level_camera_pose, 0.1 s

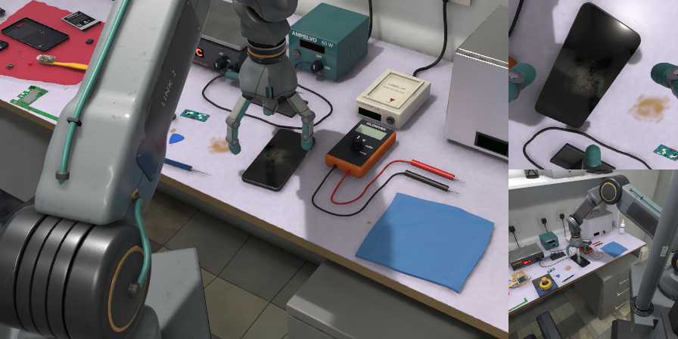R -8 817 1087, 0 100 0, -88 0 47, 116, tips 0 -66 146, 57 33 147, -57 33 146. Camera 874, -3 64 77, 100 4 0
R498704522500600500412500547116t500500500i500500500m500500500

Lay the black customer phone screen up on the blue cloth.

R498706522
